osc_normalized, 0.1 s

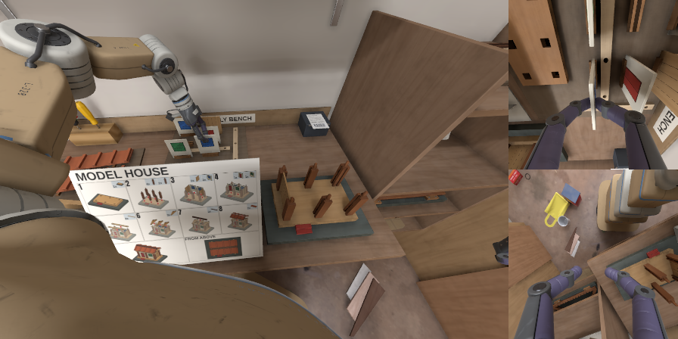R 292 -294 288, -1 0 -100, 1 100 0, 34, tips 0 -25 146, 0 26 147. L 489 431 110, 13 -22 -97, 87 50 1, 0, tips 0 8 145, 0 -7 146. Base. Head 25 50. Camera 89 33 550, 58 27 -77, 42 -91 0

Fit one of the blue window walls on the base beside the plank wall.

[0.000, 0.000, 0.000, 0.000, 0.000, 0.000, 0.46, 0.000, 0.000, 0.000, 0.000, 0.000, 0.000, -0.001, -0.060, 0.032, 0.000, 0.000, 0.000, 1.00, 0.000, 0.000, 0.000, 0.000, 0.000, 0.000, 0.000, 0.000, 0.000, 0.000, 0.000]
